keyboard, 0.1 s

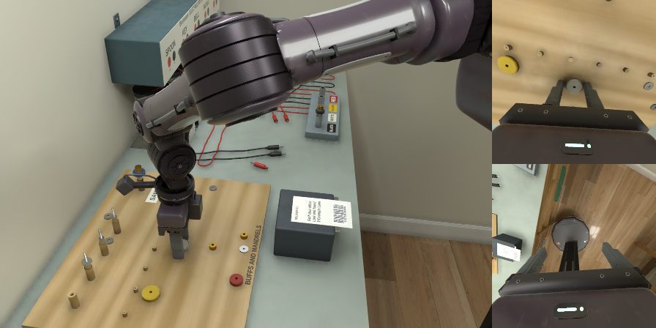R 461 312 857, 0 100 0, 95 0 30, 110. L -119 614 602, 0 100 0, 6 0 100, 41. Base. Camera 635, 1 58 82, 100 -1 0

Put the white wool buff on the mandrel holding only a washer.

L> x40
